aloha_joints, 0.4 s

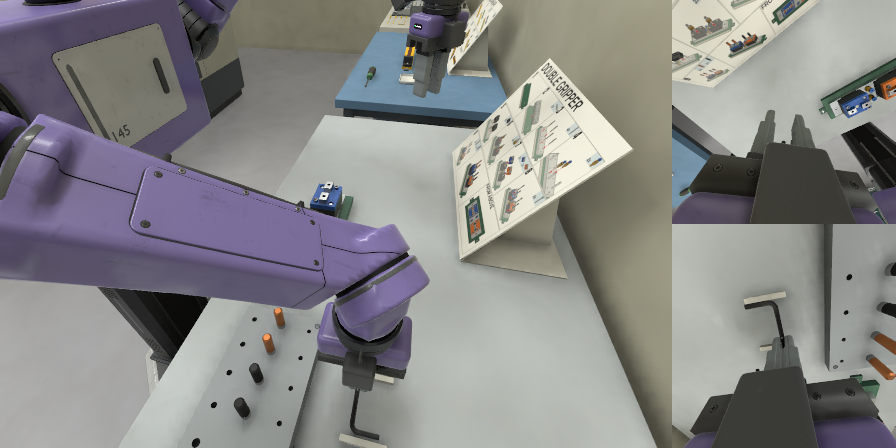R joints 120 29 33 86 -38 -65 138, 564 -242 49, 0 -1 -100, -100 -5 0, 4. L joints 141 22 27 77 -8 -89 4, 580 246 252, 0 0 -100, -67 -75 0, 26. Torso joints 771. Base. Camera 580 -408 471, -20 71 -68, 96 27 0
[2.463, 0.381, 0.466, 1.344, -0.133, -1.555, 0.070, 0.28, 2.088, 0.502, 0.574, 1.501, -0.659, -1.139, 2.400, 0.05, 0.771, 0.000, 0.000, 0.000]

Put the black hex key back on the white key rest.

[2.461, 0.380, 0.467, 1.342, -0.132, -1.556, 0.070, 0.28, 2.051, 0.490, 0.560, 1.484, -0.671, -1.096, 2.396, 0.01, 0.771, 0.000, 0.000, 0.000]
